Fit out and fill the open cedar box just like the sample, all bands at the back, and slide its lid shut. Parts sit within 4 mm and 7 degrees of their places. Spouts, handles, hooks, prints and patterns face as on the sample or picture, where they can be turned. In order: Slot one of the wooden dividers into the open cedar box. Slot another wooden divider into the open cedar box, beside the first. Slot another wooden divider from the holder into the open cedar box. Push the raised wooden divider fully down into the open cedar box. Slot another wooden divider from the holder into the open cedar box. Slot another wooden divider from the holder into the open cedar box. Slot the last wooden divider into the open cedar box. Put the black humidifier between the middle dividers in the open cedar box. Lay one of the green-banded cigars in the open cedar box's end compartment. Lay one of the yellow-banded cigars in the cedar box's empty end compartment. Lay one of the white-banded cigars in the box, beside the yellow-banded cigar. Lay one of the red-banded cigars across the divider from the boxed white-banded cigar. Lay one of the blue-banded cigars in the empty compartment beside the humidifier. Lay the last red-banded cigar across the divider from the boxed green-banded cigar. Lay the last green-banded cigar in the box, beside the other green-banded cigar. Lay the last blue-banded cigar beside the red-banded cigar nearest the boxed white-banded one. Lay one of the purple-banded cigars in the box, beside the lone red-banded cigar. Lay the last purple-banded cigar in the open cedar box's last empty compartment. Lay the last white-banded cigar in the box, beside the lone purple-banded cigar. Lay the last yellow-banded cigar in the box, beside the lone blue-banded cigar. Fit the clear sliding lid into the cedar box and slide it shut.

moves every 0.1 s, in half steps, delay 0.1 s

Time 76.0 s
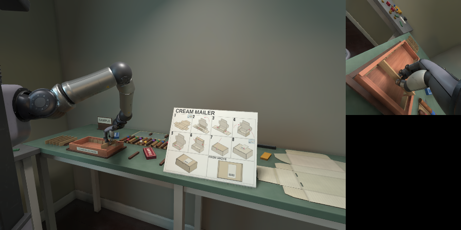C512 R406590491493600501407493536000t513533604i520545605m505545605r492536547e444495434

R499510498
hold
hold
hold
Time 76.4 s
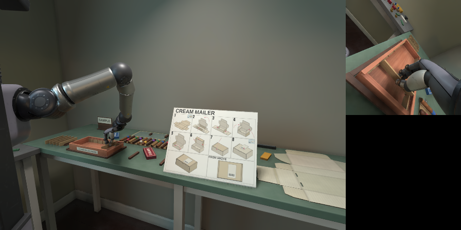C512 R406592491493600503407492536000t513533604i520545605m505545605r492536547e444495435

R497506499504500499500
R497514499506500498500
R497518499
R498520501t502507498i499496499m500497499
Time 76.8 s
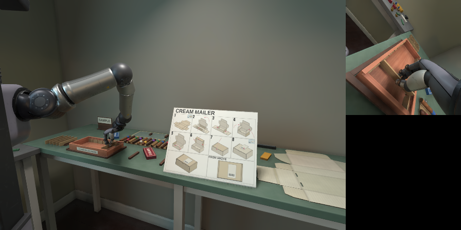C512 R406592491494600505407492536000t513533604i520545605m505545605r492536547e444496435

R498516501t501502500i499499500m500499500
Rt500499500i500501500m500501500
Rt500498500i500502500m500502500
hold
